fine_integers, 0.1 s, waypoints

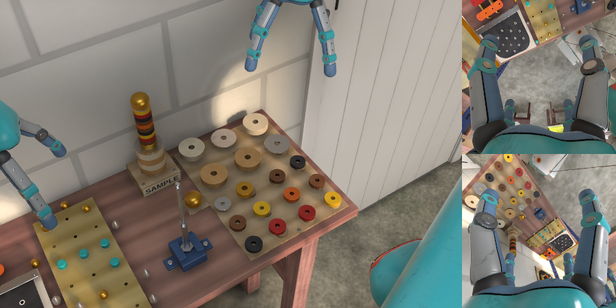R 404 -166 390, -10 20 -97, 23 96 18, 126, tips 0 -73 123, 72 0 123, 0 72 123, -72 0 123. L 532 216 372, 0 0 -100, 0 -100 0, 126, tips 0 73 123, 73 0 123, 0 -73 123, -73 0 123. Camera 109 336 819, 42 -52 -74, -79 -61 -2
40380,-16604,39033,-3272,-29881,-2920,12610,0,-7255,12322,7236,0,12328,0,7237,12328,-7237,0,12328,53190,21585,37210,31412,-3,-34,12610,0,7273,12312,7280,0,12308,0,-7278,12309,-7280,0,12308

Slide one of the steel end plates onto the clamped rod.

41640,-17619,35206,-6386,-28221,-4928,12610,0,-7253,12323,7235,0,12329,0,7235,12329,-7235,0,12329,53163,21583,37242,31414,0,-36,12610,0,7273,12311,7280,0,12308,0,-7278,12309,-7280,0,12308
